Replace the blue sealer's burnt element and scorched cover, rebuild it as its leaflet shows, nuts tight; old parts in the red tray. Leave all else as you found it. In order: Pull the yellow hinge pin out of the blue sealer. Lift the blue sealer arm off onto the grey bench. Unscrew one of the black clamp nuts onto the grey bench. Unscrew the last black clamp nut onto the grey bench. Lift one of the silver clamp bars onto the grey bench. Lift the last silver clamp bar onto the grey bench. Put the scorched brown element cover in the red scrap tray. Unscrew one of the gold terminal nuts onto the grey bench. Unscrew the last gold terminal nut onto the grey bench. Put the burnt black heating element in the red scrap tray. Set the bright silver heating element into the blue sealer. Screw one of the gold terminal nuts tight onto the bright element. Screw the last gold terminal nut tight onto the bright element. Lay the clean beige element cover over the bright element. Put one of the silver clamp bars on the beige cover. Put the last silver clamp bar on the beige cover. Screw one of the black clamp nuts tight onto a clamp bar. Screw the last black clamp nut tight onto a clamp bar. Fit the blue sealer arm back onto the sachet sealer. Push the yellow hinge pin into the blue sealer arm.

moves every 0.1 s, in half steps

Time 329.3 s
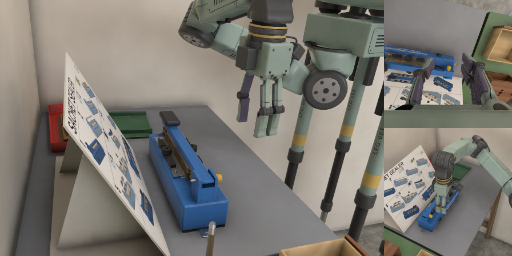C524 R530561400500600500547500411060e505530481

hold
hold
hold
hold
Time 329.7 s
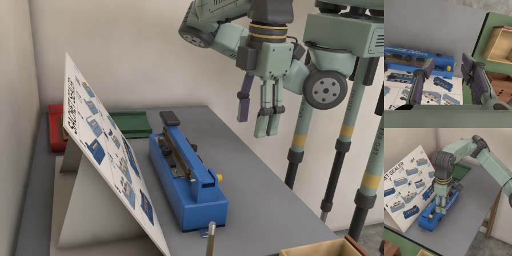C524 R530561400500600500546500411060e505530481

hold
hold
hold
hold
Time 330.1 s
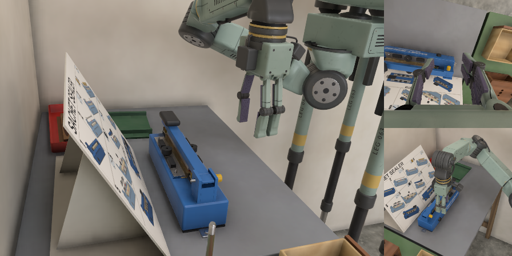C524 R530561400500600500546500411060e505530481

done
